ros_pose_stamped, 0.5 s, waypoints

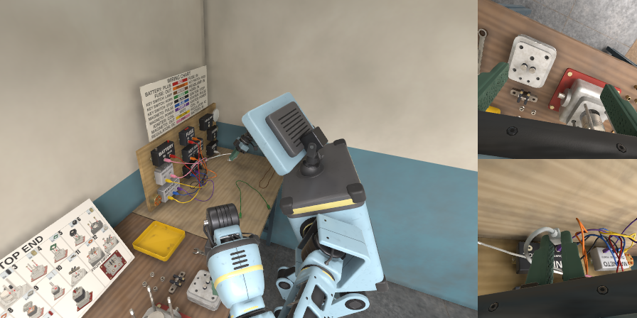R 496 -465 124, 52 28 -81, -46 89 1, 11. L 340 336 229, 0 0 -100, -1 100 0, 110. Base. Camera 229 747 870, 15 -84 -52, -98 -20 4
right_pose: {position: {x: 0.4965, y: -0.4646, z: 0.1238}, orientation: {x: -0.223, y: 0.924, z: 0.077, w: 0.301}}
right_gripper: {position: 0.0107}
left_pose: {position: {x: 0.3397, y: 0.3356, z: 0.2288}, orientation: {x: -0.004, y: 1.000, z: 0.002, w: 0.000}}
left_gripper: {position: 0.1100}
base: {forward: 0.0000, left: 0.0000, turn_left: 0.000}

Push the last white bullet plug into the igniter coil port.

right_pose: {position: {x: 0.5301, y: -0.4537, z: 0.1093}, orientation: {x: 0.050, y: 0.937, z: -0.013, w: 0.345}}
right_gripper: {position: 0.0000}
left_pose: {position: {x: 0.3398, y: 0.3355, z: 0.2288}, orientation: {x: -0.004, y: 1.000, z: 0.002, w: 0.000}}
base: {forward: -0.0001, left: 0.0000, turn_left: 0.000}
